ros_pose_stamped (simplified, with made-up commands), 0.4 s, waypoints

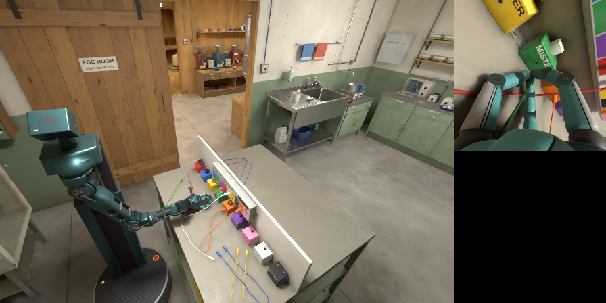R 96 606 891, 1 95 -32, 87 15 47, 7, tips 0 -10 151, 12 7 151, -10 6 152. Base. Camera 991 199 1943, -71 42 -56, 49 87 3
pose: {position: {x: 0.0959, y: 0.6057, z: 0.8909}, orientation: {x: -0.408, y: -0.701, z: -0.507, w: 0.291}}
gripper: {position: 0.0070}
thumb: {thumb_x: 0.0000, thumb_y: -0.0096, thumb_z: 0.1509}
index: {index_x: 0.0123, index_y: 0.0071, index_z: 0.1512}
middle: {middle_x: -0.0099, middle_y: 0.0057, middle_z: 0.1515}
base: {forward: 0.0000, left: 0.0000, turn_left: 0.000}

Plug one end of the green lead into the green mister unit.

pose: {position: {x: 0.0947, y: 0.6193, z: 0.8895}, orientation: {x: -0.411, y: -0.699, z: -0.508, w: 0.289}}
gripper: {position: 0.0158}
thumb: {thumb_x: 0.0000, thumb_y: 0.0113, thumb_z: 0.1379}
index: {index_x: -0.0147, index_y: -0.0079, index_z: 0.1312}
middle: {middle_x: 0.0181, middle_y: -0.0103, middle_z: 0.1296}
